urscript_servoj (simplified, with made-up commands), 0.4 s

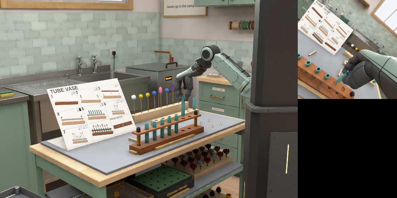R joints -49 -9 135 -3 -84 4, 344 316 213, 5 5 -100, 71 70 7, 7, tips 19 43 148, 31 69 150, 8 70 150, -14 51 67. Torso joints 812. Base. Camera -1382 484 592, 98 0 -22, 0 -100 -1
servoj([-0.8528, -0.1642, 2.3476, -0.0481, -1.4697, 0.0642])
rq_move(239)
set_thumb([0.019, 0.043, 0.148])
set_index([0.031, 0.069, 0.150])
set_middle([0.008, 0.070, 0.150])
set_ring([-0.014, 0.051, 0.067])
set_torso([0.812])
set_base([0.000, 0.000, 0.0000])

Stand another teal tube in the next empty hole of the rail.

servoj([-0.8644, -0.1855, 2.3298, -0.0612, -1.4256, 0.0725])
rq_move(255)
set_thumb([0.021, 0.053, 0.146])
set_index([0.030, 0.064, 0.149])
set_middle([0.008, 0.065, 0.148])
set_base([0.000, 0.000, 0.0001])
